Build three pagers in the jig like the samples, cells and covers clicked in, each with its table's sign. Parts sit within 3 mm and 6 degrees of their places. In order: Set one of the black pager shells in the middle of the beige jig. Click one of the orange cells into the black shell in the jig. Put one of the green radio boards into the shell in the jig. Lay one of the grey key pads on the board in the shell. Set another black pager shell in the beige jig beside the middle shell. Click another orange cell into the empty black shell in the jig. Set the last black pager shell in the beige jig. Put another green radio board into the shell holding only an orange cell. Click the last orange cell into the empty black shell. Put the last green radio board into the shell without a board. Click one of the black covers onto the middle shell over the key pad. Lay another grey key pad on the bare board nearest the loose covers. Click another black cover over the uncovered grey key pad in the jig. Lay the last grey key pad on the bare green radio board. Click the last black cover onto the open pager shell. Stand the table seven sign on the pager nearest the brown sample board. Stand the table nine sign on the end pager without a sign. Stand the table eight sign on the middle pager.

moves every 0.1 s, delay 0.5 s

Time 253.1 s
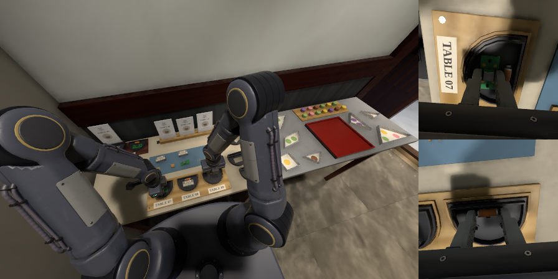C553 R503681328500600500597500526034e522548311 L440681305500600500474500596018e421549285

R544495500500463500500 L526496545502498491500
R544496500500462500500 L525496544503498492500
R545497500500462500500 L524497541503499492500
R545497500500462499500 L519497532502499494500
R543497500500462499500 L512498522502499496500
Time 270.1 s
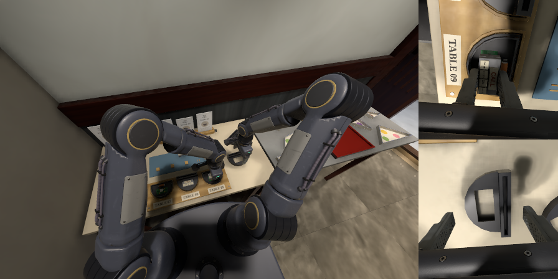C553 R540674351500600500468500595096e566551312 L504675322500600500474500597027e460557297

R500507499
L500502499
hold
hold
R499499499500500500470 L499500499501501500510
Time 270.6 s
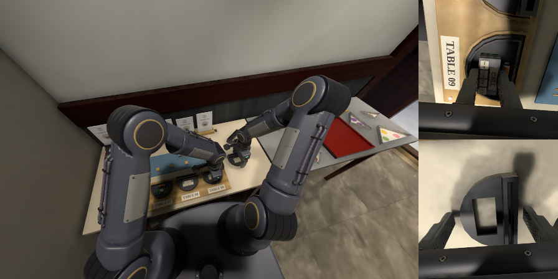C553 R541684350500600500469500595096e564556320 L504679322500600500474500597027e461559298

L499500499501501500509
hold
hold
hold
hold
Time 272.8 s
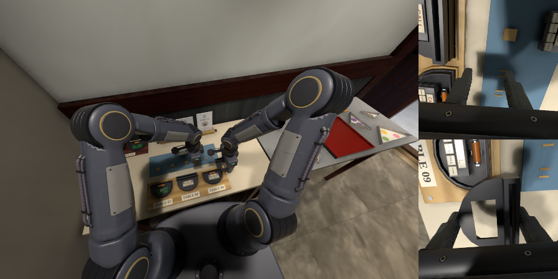C553 R519673335501600500472500596077e553547312 L478674344500600500472500596044e440560302

R498500497
L501499499
hold
hold
hold
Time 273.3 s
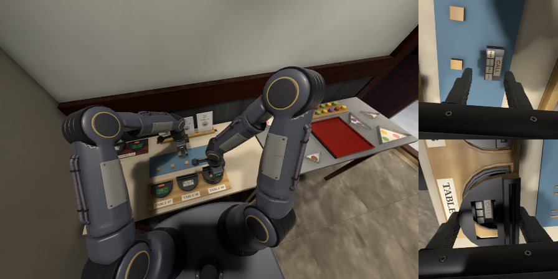C553 R504674324500600500474500597077e541547312 L460674359500600500471500596044e431566306

hold
R501500500
hold
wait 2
R500504499500501500500 L500509500
R500509498 L500518500
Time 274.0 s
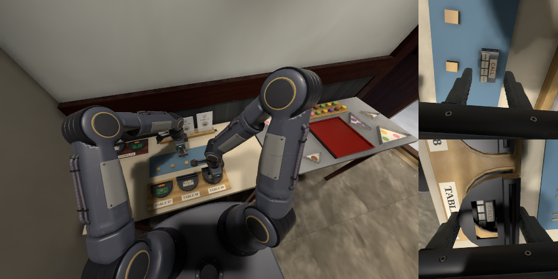C553 R504674323500600500474500597077e540547313 L459674360500600500471500596044e430566306

R500510499 L500520500
R500509499 L500517499
R500508499 L500509499
R500509499
R500508499 L500500499
R500508499
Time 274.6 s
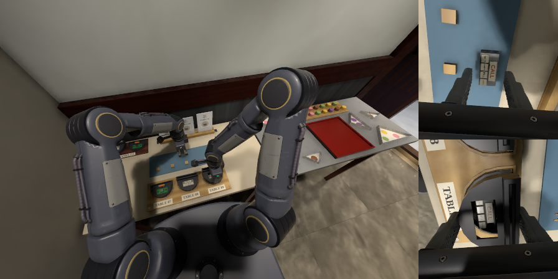C553 R504676323500600500475500597077e539548314 L459678360500600500471500596044e431568308

R500508499
R500511499 L500499499
R500511499
R500509499
R500505499
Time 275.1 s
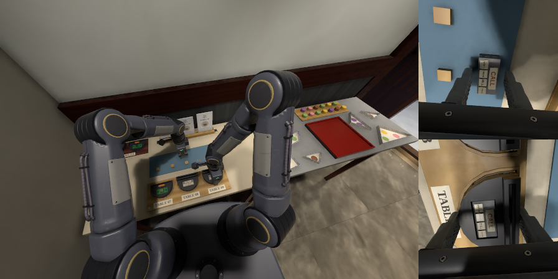C553 R504682323500600500475500597077e533550317 L460683360500600500471500596044e432571310

R500501499
R500500499
hold
hold
hold
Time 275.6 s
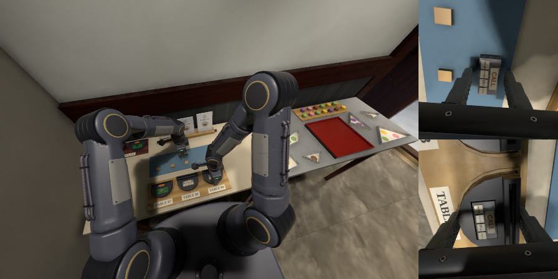C553 R504682324500600501475499597077e532551318 L459683360500600500471500596044e432571310

R500500499500500500515 L500499499500499500479
hold
hold
hold
hold
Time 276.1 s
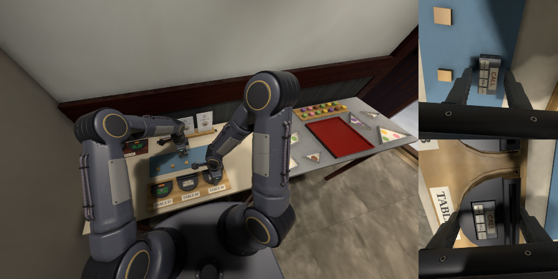C553 R504682323500600500475500597077e533551317 L460682360500600500471500596044e432571310

hold
hold
hold
R500491499500500500504 L500495499500500500495
R501481500 L500491498
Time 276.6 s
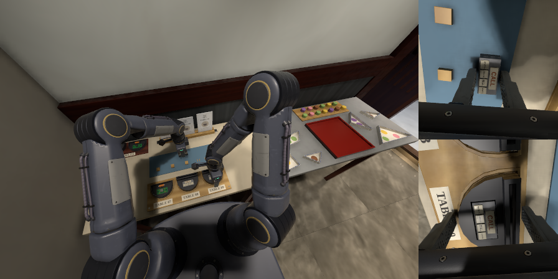C553 R504682323500600500475500597092e533551317 L460682360500600500470500595027e432571310

R505474507500498500500 L498486491
R511473517500495500500 L494483482501501500500
R519482532500491500500 L489484470
R527494545500488500500 L485487460
R531501552500486500500 L484488456499501500500
R532501554500485500500 L484487455
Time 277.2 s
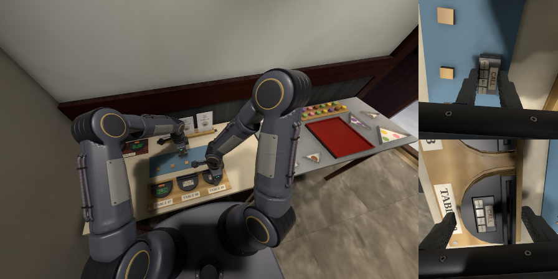C553 R505677324500600500474500597095e537549315 L459680359500600500470500595027e431570309

R531502551501486499500 L484488455
R531503552501486499500 L484489454
R530503551500486500500 L484495455500501500500
R531502552500485500500 L484503455
R529502548501486500500 L485509457499501500500
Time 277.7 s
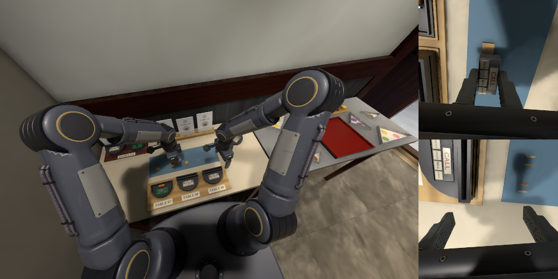C553 R517671346500600500456500590096e555550315 L452672341500600501472499596027e425557296

R525502543501488500500 L486512461
R519502533501491500500 L489512471
R513501522501494500500 L493510481
R507500511 L496505490
L499501496
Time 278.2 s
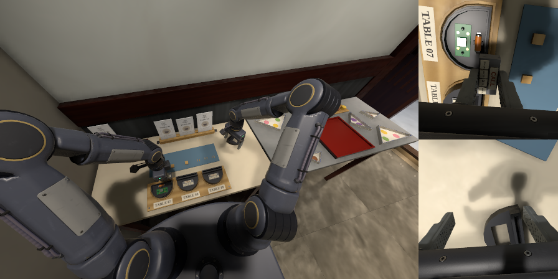C553 R535672375500600499433501574096e565561324 L444670316500600501473499596027e420547280

hold
hold
hold
hold
R499499499500499500500
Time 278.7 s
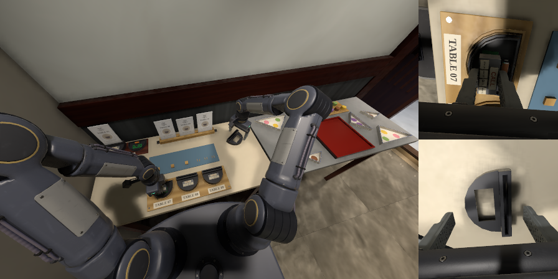C553 R543674388500600500425500566096e569569330 L439675305500600500473500596027e419546278

hold
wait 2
R500507498 L499502500500502500500
R500515498 L499505500500504500500
R501519498500501500500 L499507500
R501520499 L499507500
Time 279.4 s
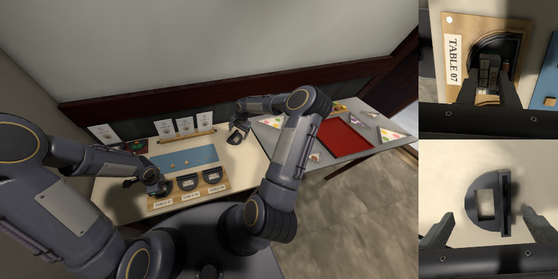C553 R542673388500600500424500565096e569569330 L439675305500600500473500596027e419546278

R500517499 L500506499
R500513499 L500505499
R500507499 L500503499
L500502499
hold
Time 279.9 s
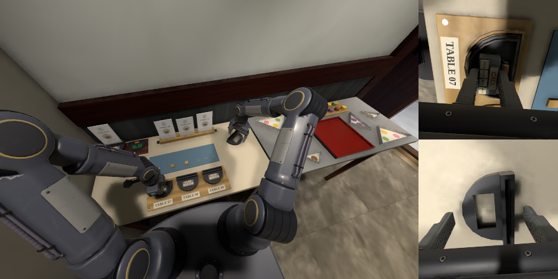C553 R543680388500600500425500566096e569572332 L439678305500600500477500597027e419547280

hold
hold
hold
R500499499500500500470 L500500499500500500510
L500500499500500500509
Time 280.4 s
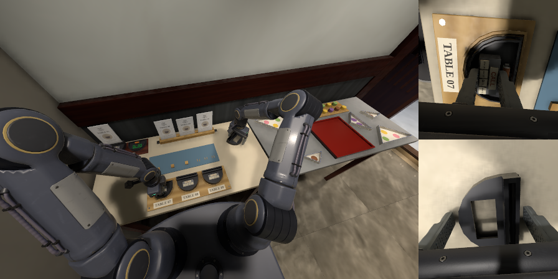C553 R543685388500600500425500566096e568575334 L439680305500600500477500597027e420548283

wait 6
R499495499 L500494499
R498490498 L498487499
R492484493501501500500 L490482496
R483481486500503500500 L480479493
R469483475500505499500 L467480490
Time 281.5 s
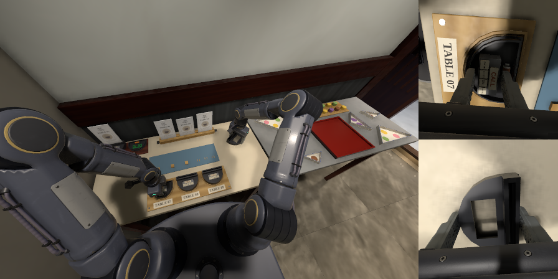C553 R543685388500600500425500566077e568575334 L439680305500600500477500597036e420549283

R458488466500507499500 L457483488
R452491462500508500500 L452484486
R450491460500508500500 L452483486
R450491460500508500500 L453483487
R450491459499509501500 L452483487
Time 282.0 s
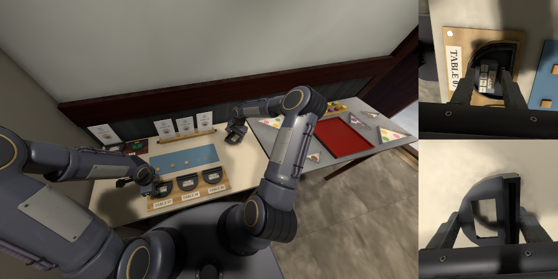C553 R535678382500600500428500569077e565568330 L431671303500600500477500597036e412544269

R450491460499509501500 L453484487
R451491461500509500500 L458486487
R450493460500509500500 L467488490
R450494460500508501500 L477491493
R451496461500508501500 L488495496
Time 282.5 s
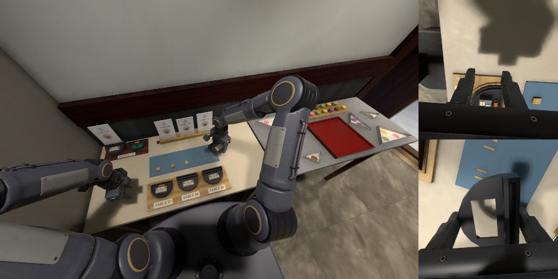C553 R511674363501600500438500579077e553560327 L407663297500600500476500597036e408542252

R450498459500509500500
R450499459499509500500
R450500460499509501500
R450500460500509501500
R451499461500508500500
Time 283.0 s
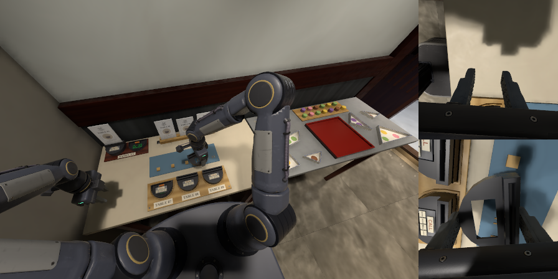C553 R483670342500600500452500588077e535554322 L389656292500600500477500597036e409540243

R453499462500508500500
R458501466500507501500
R472508476500505501500
R486513487500503501500
R496510495
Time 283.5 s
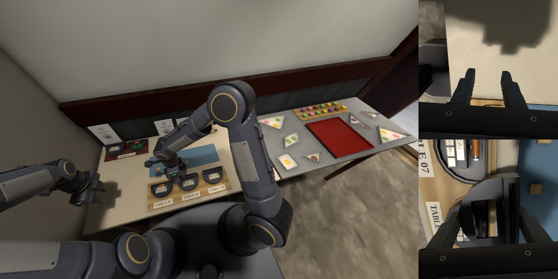C553 R455670320500600500467500594077e512555315 L388656292500600500477500597036e409540243

hold
R501500500
hold
hold
hold
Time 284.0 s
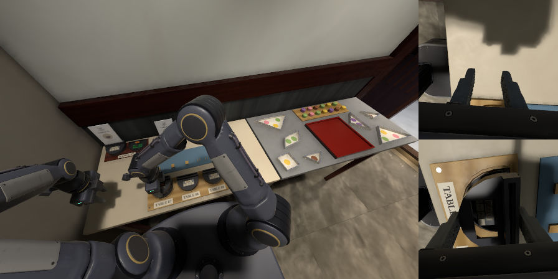C553 R439674307500600500477500597077e495560308 L389656292500600500477500597036e410540243

R502499500 L502499499
R503499500 L503499500
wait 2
L501500499
hold
R501502499
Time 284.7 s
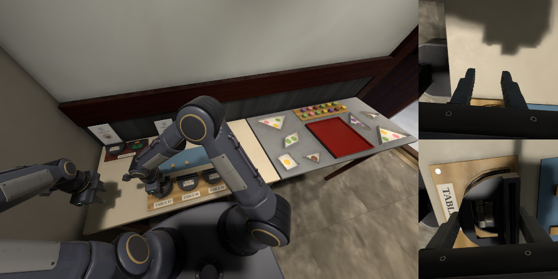C553 R439674307500600500476500597077e495560308 L389656292500600500477500597036e410540243

R501506498
R501509498500499500500
R501509499
R501508499
R501508499
R501508499
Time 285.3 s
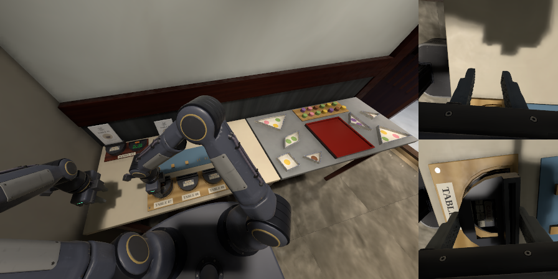C553 R439675307500600500476500597077e494561308 L389657292500600500477500597036e410540243

R501508500
R501508500
R502510500
R502511500
R501511500
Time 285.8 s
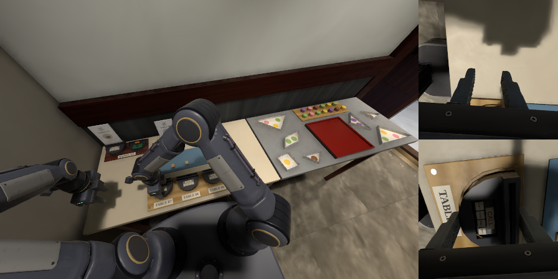C553 R439681307500600500476500597077e492564308 L389656292500600500477500597036e410540243

R501508500
R502503500
R502500500
hold
hold
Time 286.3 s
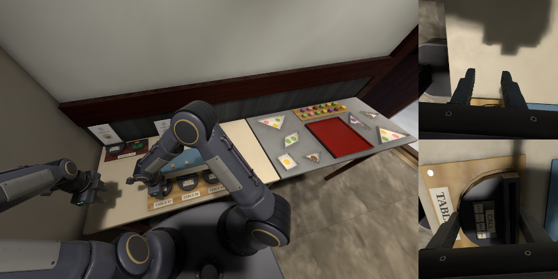C553 R439682307500600500476500597077e490564309 L389657293500600500477500597036e409540244

R501499499500500500500
hold
hold
hold
R501499499500500500515
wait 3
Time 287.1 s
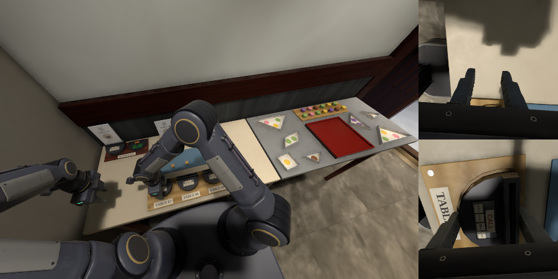C553 R439682307500600500476500597077e491564308 L389656292500600500477500597036e410540243

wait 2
R502492500
R502482501
R505472506
R509466514501500499500
R517468528501500498500
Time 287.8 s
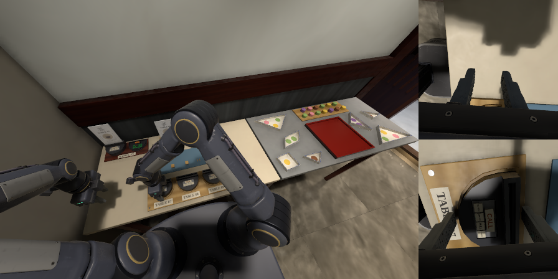C553 R439682307500600500476500597092e491564308 L389656292500600500477500597036e410540243

R524472541501500498500
R529473548501500498500
R529474549501500498500
R529473549501500498500
R528474547501500498500
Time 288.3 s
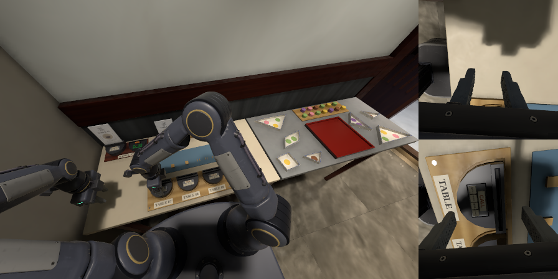C553 R442669311500600501476499597092e498558308 L389656292500600500477500597036e410540243

R529474549502500498500
R529474549502500498500
R529474549502500498500
R529475549501499498500
R529479550501500498500
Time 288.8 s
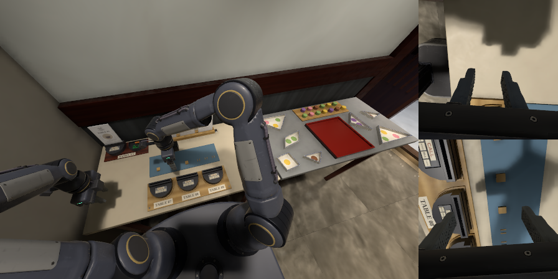C553 R457654337504600502476499597092e515553315 L389656292500600500477500597036e409540243

R530484551502500498500
R531491551502500498500
R531496552502500498500
R529499549502500498500
R526500544501500498500
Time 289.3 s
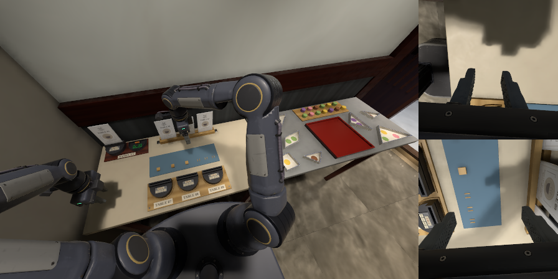C553 R474640368508600504475498597092e528554321 L389656292500600500477500597036e409540243

R519501532501500498500
R513501521
R507500510
hold
hold
